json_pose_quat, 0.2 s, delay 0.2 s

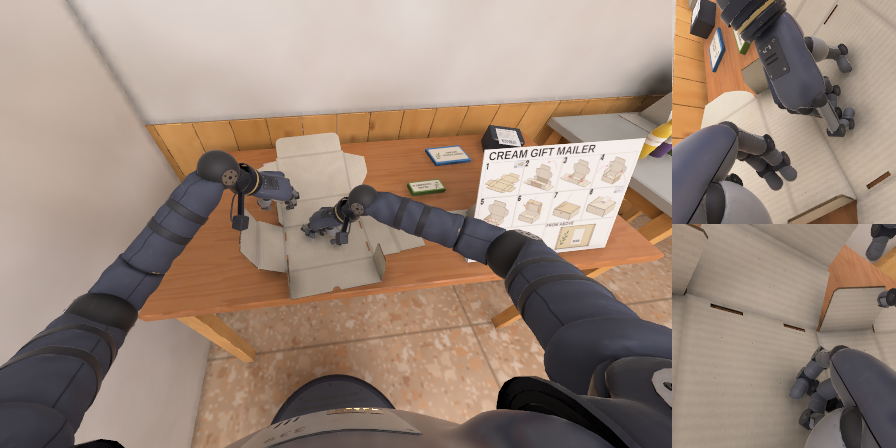R 541 -20 779, 1 0 -100, 44 90 0, 30, tips 15 16 107, 16 78 107, 6 43 75, -10 40 66, -21 39 59. L 592 94 893, 39 17 -90, -20 97 9, 38, tips 15 -20 124, 24 -73 125, 6 -74 126, -10 -40 66, -21 -39 59. Base. Head -7 51. Camera 122 -8 1370, 63 -8 -77, -12 -99 0
{"right": {"position": [0.541, -0.020, 0.779], "rotation": [0.006, 0.227, 0.974, -0.001], "gripper": 0.030, "thumb": [0.015, 0.016, 0.107], "index": [0.016, 0.078, 0.107], "middle": [0.006, 0.043, 0.075], "ring": [-0.010, 0.040, 0.066], "little": [-0.021, 0.039, 0.059]}, "left": {"position": [0.592, 0.094, 0.893], "rotation": [0.209, -0.090, 0.972, 0.068], "gripper": 0.038, "thumb": [0.015, -0.020, 0.124], "index": [0.024, -0.073, 0.125], "middle": [0.006, -0.074, 0.126], "ring": [-0.010, -0.040, 0.066], "little": [-0.021, -0.039, 0.059]}, "base": [0.000, 0.000, 0.000], "head": [-0.120, 0.888]}

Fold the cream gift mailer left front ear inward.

{"right": {"position": [0.540, -0.025, 0.762], "rotation": [0.000, 0.227, 0.974, 0.000], "gripper": 0.033, "thumb": [0.015, 0.012, 0.107], "little": [-0.021, 0.039, 0.060]}, "left": {"position": [0.516, 0.091, 0.910], "rotation": [0.157, -0.088, 0.981, 0.079], "gripper": 0.039, "index": [0.024, -0.072, 0.125], "ring": [-0.010, -0.041, 0.065], "little": [-0.021, -0.039, 0.060]}}
